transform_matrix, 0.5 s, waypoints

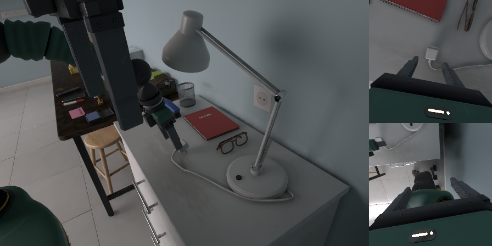R 352 -145 399, 0 0 -100, 0 -100 0, 110. L 575 143 69, 24 -2 -97, -8 -100 0, 68. Base. Camera 289 -412 508, 45 73 -52, 80 -58 -12
right matrix: 1.000 0.000 -0.001 0.352 0.000 -1.000 0.000 -0.145 -0.001 0.000 -1.000 0.399; gripper: 0.110
left matrix: 0.968 -0.078 0.240 0.575 -0.077 -0.997 -0.016 0.143 0.241 -0.003 -0.971 0.069; gripper: 0.068
base: 0.000 0.000 0.000

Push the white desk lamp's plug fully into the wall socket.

right matrix: 1.000 0.000 -0.003 0.353 0.000 -1.000 -0.001 -0.145 -0.003 0.001 -1.000 0.399
left matrix: 0.971 -0.078 0.227 0.606 -0.077 -0.997 -0.015 0.140 0.228 -0.003 -0.974 0.035
